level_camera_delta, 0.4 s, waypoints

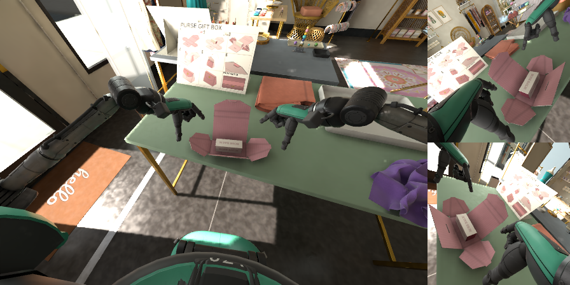R 189 360 313, -19 98 2, -43 -10 90, 71, tips 15 -12 123, 15 105 124, 6 44 74, -10 40 66, -22 39 60. L -85 359 342, 19 98 -3, -65 10 -76, 72, tips 15 12 123, 16 -106 124, 6 -44 75, -10 -40 66, -21 -39 59. Base. Camera 1270, -1 80 61, 100 2 0

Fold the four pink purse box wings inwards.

R492526501490549499499t500500500i500500500m500500500r500500501l500500501 L508527499490450502499t500500500i500500500m500500500l501500500 B500500500
